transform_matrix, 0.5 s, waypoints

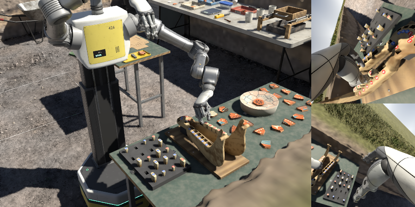R 528 57 604, 0 0 -100, 100 0 0, 104, tips 9 -10 133, 25 112 135, 7 113 135, -11 113 131. L 639 297 126, 42 6 -91, -20 98 -3, 15, tips 15 -29 134, 16 -73 136, 7 -47 77, -11 -44 71. Base. Camera 1727 -537 1055, -76 39 -52, 48 88 -5
right matrix: 0.000 1.000 -0.002 0.528 1.000 0.000 -0.003 0.057 -0.003 -0.002 -1.000 0.604; gripper: 0.104; thumb: 0.009 -0.010 0.133; index: 0.025 0.112 0.135; middle: 0.007 0.113 0.135; ring: -0.011 0.113 0.131
left matrix: -0.884 -0.203 0.421 0.639 -0.197 0.979 0.058 0.297 -0.424 -0.031 -0.905 0.126; gripper: 0.015; thumb: 0.015 -0.029 0.134; index: 0.016 -0.073 0.136; middle: 0.007 -0.047 0.077; ring: -0.011 -0.044 0.071
base: 0.000 0.000 0.000

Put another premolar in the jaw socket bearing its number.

right matrix: 0.000 1.000 -0.002 0.530 1.000 0.000 -0.002 0.056 -0.002 -0.002 -1.000 0.604
left matrix: -0.894 -0.155 0.421 0.687 -0.147 0.988 0.051 0.203 -0.424 -0.016 -0.905 0.129; middle: 0.007 -0.047 0.080
base: 0.000 0.000 0.001
